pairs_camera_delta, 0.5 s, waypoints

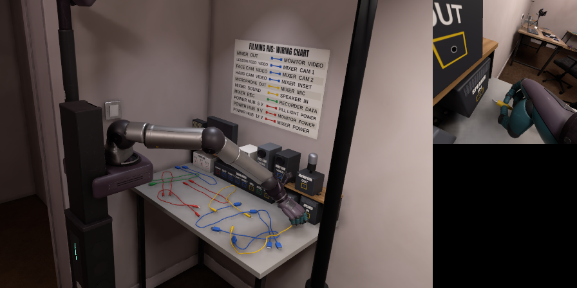R 357 340 1563, 24 79 57, 68 28 -68, 0, tips 18 36 106, 19 55 108, 6 45 62, -10 44 56, -20 38 54. Base. Camera 858, 5 -94 -34

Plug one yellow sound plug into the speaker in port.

position x=+24 y=-8 z=+22 rotation rx=+0.8 ry=+0.7 rz=-0.5 grip=+1 thumb thumb_x=+3 thumb_y=+26 thumb_z=-20 index index_x=+7 index_y=-26 index_z=-23 middle middle_x=+0 middle_y=+0 middle_z=+1 ring ring_x=+0 ring_y=+0 ring_z=-1 little little_x=+1 little_y=+1 little_z=+1
